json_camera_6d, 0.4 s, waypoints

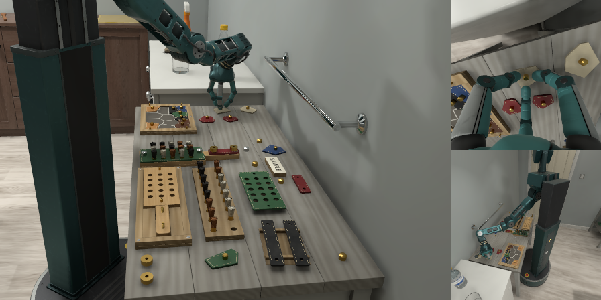R -17 -173 1631, -5 90 43, 81 28 -51, 25, tips 0 -20 152, 18 11 152, -18 10 152. Base. Camera 576, 5 -90 -43
{"arm": {"position": [-0.017, -0.173, 1.631], "rotation": [0.582, -0.325, 0.745, 0.812, 0.284, -0.510], "gripper": 0.025, "thumb": [0.000, -0.020, 0.152], "index": [0.018, 0.011, 0.152], "middle": [-0.018, 0.010, 0.152]}, "base": [0.000, 0.000, 0.000]}

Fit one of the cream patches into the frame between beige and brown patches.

{"arm": {"position": [-0.018, -0.163, 1.636], "rotation": [0.581, -0.323, 0.747, 0.812, 0.285, -0.508], "gripper": 0.012, "thumb": [0.000, -0.012, 0.152], "index": [0.012, 0.007, 0.152], "middle": [-0.012, 0.007, 0.152]}, "base": [0.001, 0.000, -0.001]}
